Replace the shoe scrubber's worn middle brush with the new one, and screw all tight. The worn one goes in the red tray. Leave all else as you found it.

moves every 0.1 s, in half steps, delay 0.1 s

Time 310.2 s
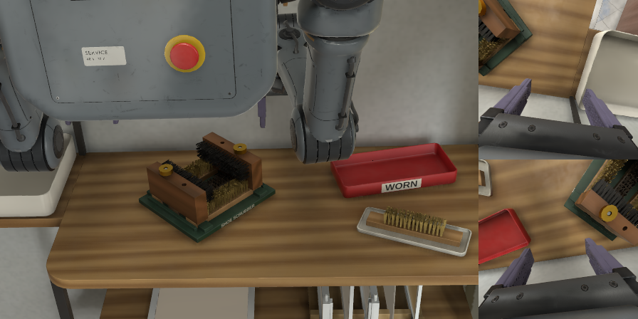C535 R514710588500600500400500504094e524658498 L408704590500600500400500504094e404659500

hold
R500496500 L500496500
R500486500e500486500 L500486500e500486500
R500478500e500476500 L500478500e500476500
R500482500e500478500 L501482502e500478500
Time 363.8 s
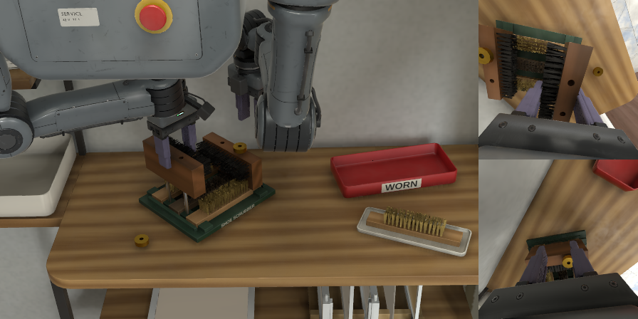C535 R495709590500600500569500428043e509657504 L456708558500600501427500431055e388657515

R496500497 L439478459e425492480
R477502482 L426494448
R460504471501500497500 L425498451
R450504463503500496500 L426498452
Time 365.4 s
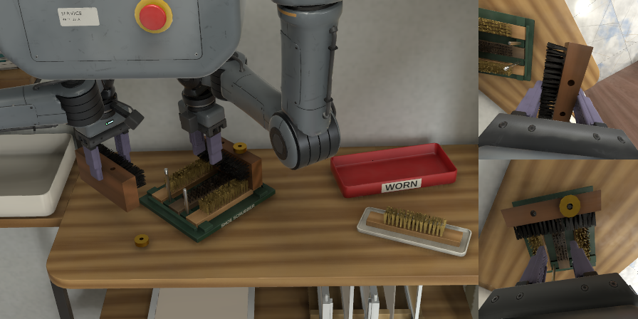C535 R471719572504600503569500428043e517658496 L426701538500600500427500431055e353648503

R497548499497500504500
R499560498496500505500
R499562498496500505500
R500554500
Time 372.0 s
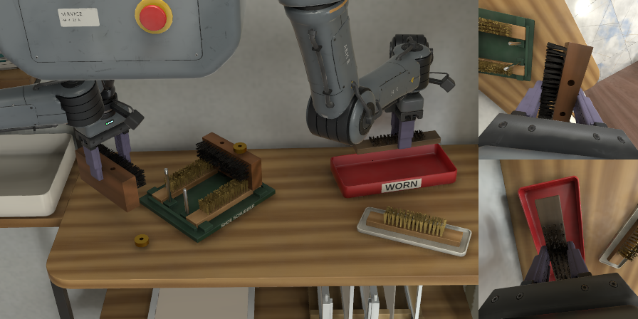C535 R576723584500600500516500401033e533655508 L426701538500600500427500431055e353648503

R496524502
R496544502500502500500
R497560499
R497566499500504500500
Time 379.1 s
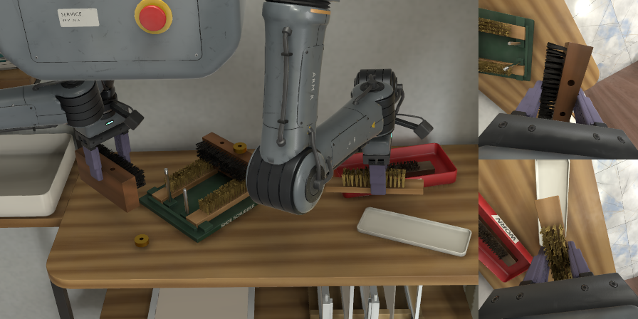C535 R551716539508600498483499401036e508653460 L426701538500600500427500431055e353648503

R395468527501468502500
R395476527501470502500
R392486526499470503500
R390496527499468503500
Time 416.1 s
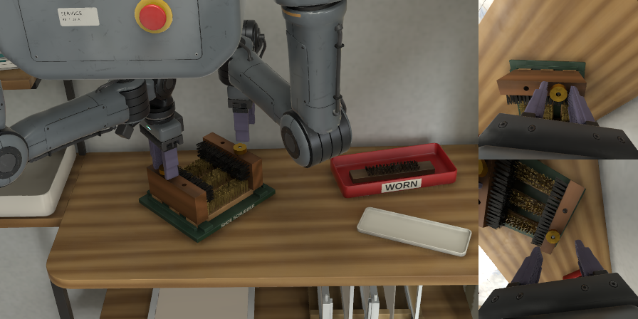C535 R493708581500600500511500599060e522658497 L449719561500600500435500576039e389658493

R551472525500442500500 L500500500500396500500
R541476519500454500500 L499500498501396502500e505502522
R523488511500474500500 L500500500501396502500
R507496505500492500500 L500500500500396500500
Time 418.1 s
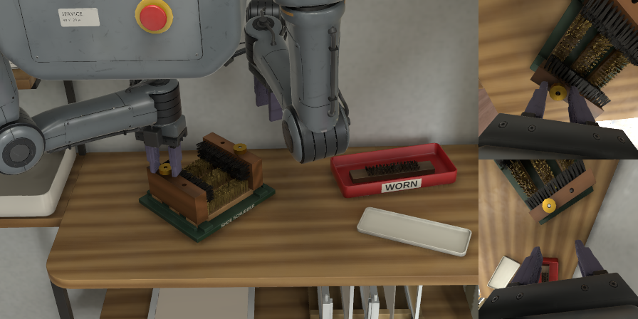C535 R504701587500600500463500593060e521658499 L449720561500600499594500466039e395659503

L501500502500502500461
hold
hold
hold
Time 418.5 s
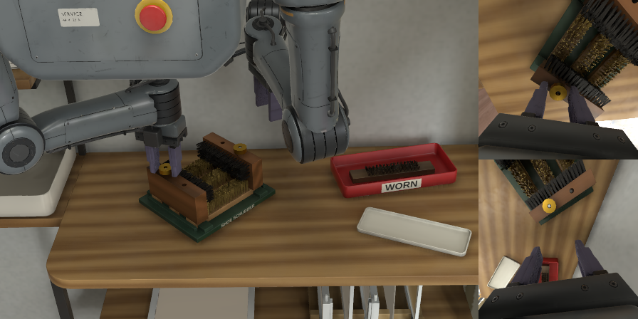C535 R504701587500600500463500593060e521658499 L449720561500600500594500465039e395659503

hold
L500500500
L500500500500508500500
L500500500500546500500
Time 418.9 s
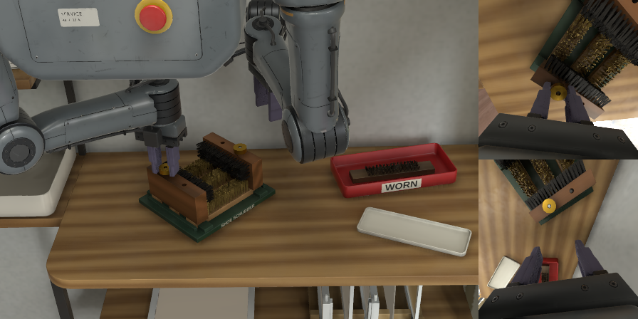C535 R504701587500600500463500593060e521658499 L449720561500600500594500465029e395659503

L500500500500586500500
L500500500500604500500
L500500500500608500500
L500500500500610500500
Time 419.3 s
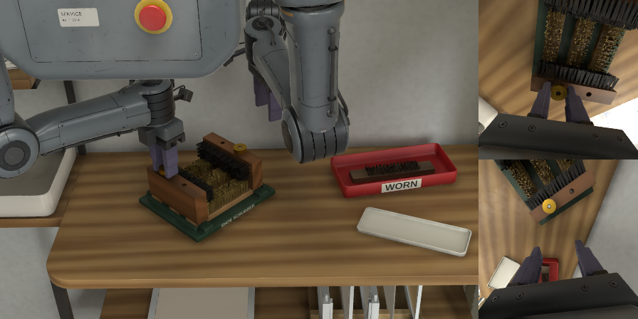C535 R504701587500600500463500593060e521658499 L449720561500600500554500416029e392659499

L502500499500608500500
L502500499500608500500
L502500499500608500500
L501500497500608500500
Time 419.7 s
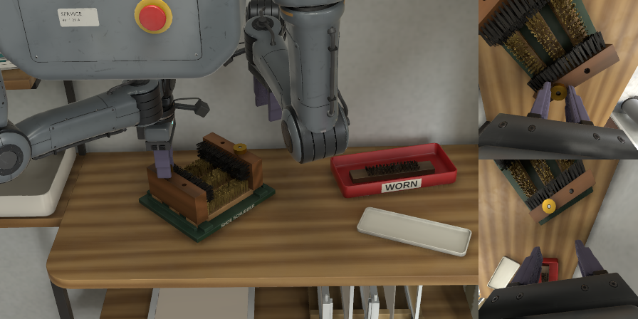C535 R504701587500600500463500593060e521658499 L449720561500600500485500401029e390659496

L501500497498608501500
L501500497498608501500
L501500497498608501500
L501500497498608501500
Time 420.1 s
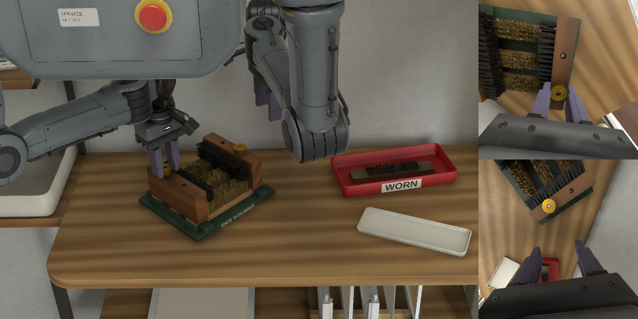C535 R504701587500600500463500593060e521658499 L449720561500600501412500453029e389659493

L501500497498608501500
L500500496498608501500
L500500496498608501500
L498500496498608501500
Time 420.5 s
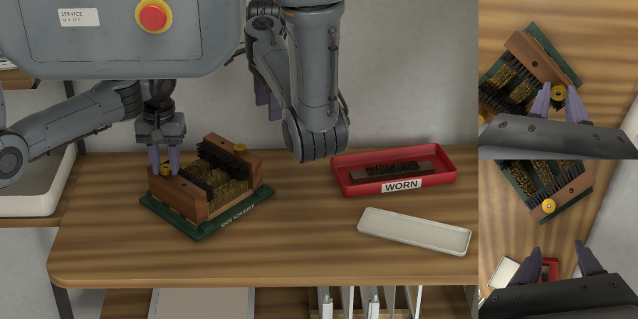C535 R504701587500600500463500593060e521658499 L449720561500600501405500532029e390659492

L498500496499608503500
L498500496499608503500
L498500496499608503500
L498500496499608503500
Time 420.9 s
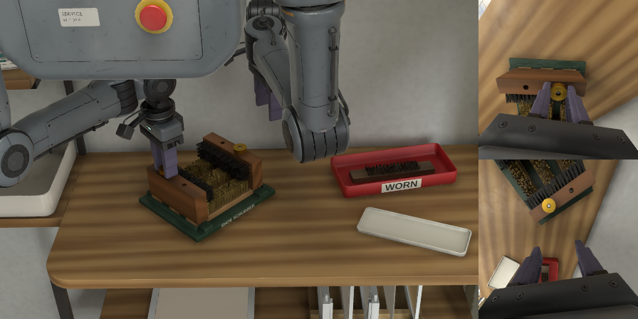C535 R504701587500600500463500593060e521658499 L449720561501600500460500592029e393659493

L499500498499608503500
L497500499501608502500e517500520
L497500499500608500500
L497500499500608500500
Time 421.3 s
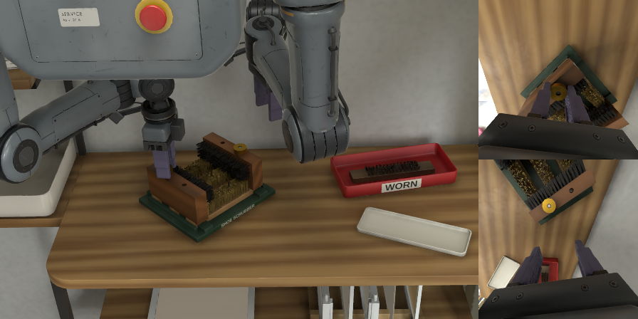C535 R504701587500600500463500593060e521658499 L449720561500600500540500592029e397659497

L497500499500608500500
L497500499501608502500e503498510
L497500499501608502500e494498501
L498500501500608500500e497500499
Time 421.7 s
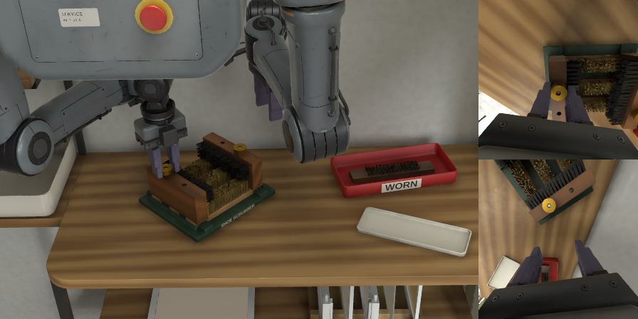C535 R504701587500600500463500593060e521658499 L449720561500600500594500533029e398659499

L500500500498608501500e502500499
L500500500498608501500e503500501
L500500500500608500500e500500500
L500500500500608500500e502502499
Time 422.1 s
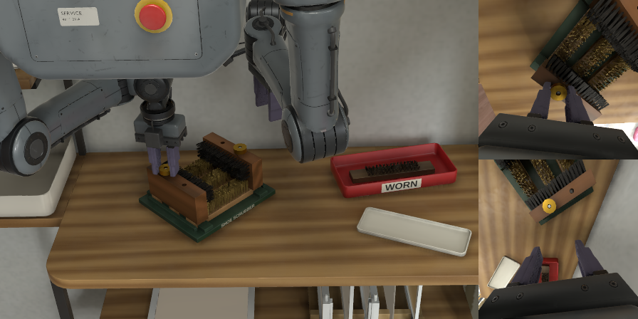C535 R504701587500600500463500593060e521658499 L449720561500600500593500463029e398659499

L500500500500602500500e501500502
L500500500500564500500
hold
hold
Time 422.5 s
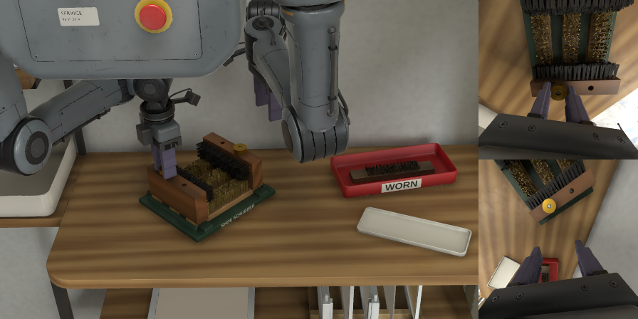C535 R504701587500600500463500593060e521658499 L449720561500600500548500412029e398659500

L502500499500498500510
L502500499500492500500
L502500499500474500500
L502500499500452500500
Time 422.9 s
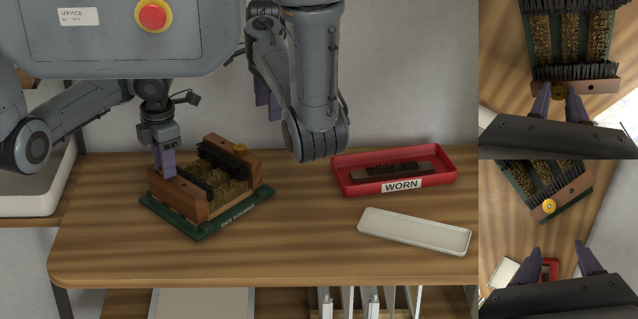C535 R504701587500600500463500593060e521658499 L449720561500600500550500413029e398659500

L500500500500424500500
L498500501501402502500
L500500500501394502500
L500500500502392499500
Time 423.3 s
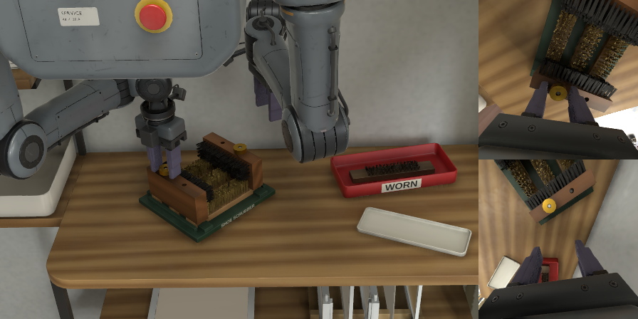C535 R504701587500600500463500593060e521658499 L449720561499600500592501461039e395659496

L500500500502392499500
L498500501500392500500
L500500500500392500500
L499500498500392500500
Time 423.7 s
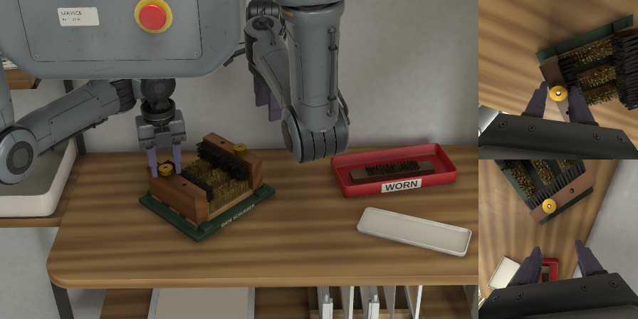C535 R504701587500600500463500593060e521658499 L449720561500600500591500541039e392659493

L499500498502392499500
L500500500503392501500
L501500502500392500500
L501500502500390500500
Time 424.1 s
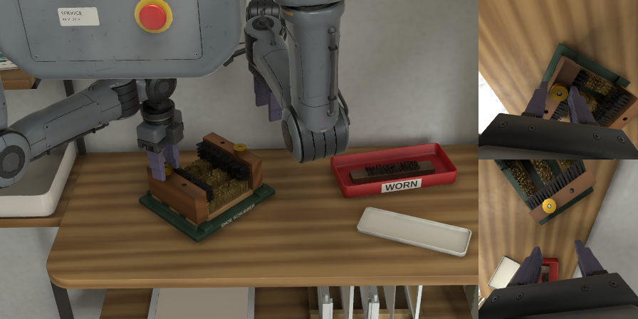C535 R504701586500600500463500593060e521658499 L449720561500600500532500595039e390658493

L502500499500390500500
L498500501500392500500
L498500501500392500500
L500500500500392500500
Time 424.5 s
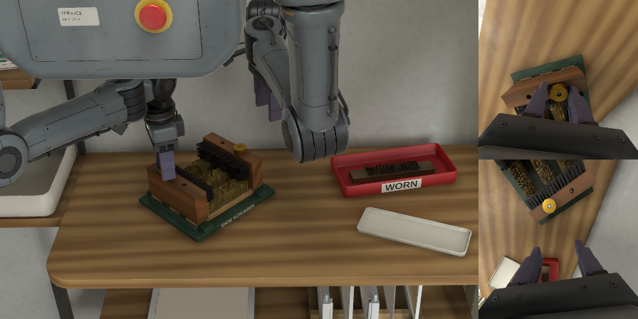C535 R504701586500600500463500593060e521658499 L449720561500600500451500587039e390658493

L500500500500392500500
L500500500501392502500
L500500500501392502500e507502523
L500500500500392500500
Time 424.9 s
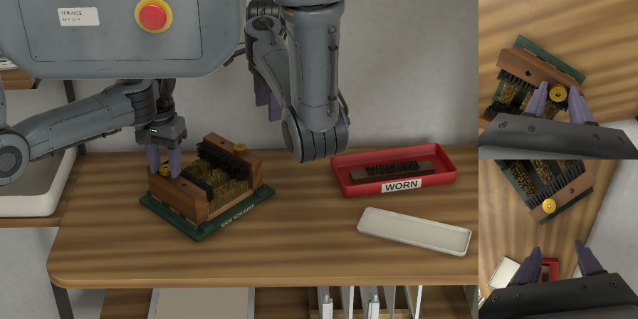C535 R504701586500600500463500593060e521658499 L449720561499600500403499523039e390659496

L502500499500390500500
L500500500500392500500
L498500501500392500500
L500500500500390500500
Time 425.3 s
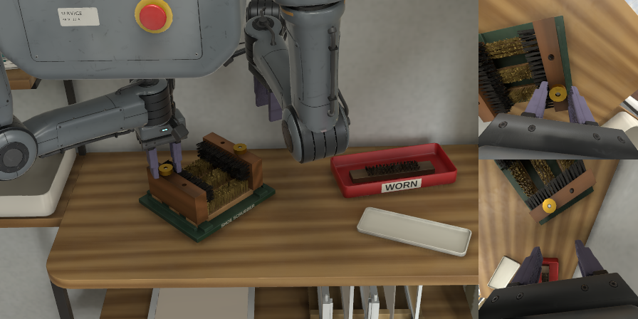C535 R504701587500600500463500593060e521658499 L449720561500600500417500444039e394659500

L501498502501392502500e506502517
L500500500501392502500
L498500501500390500500e501500502
L502500499502398499500e496500493
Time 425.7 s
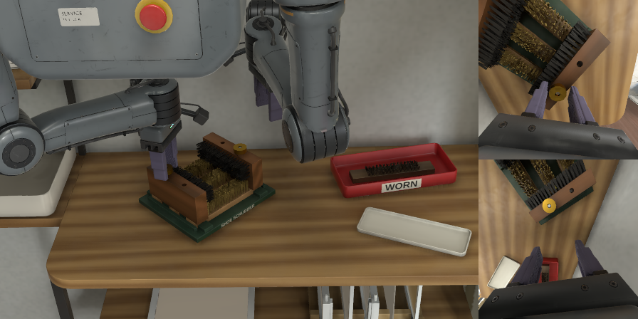C535 R504701587500600500463500593060e521658499 L449720561500600500486500401039e395659502

L499500498500438500500
L500500500500478500500
L501500502
hold
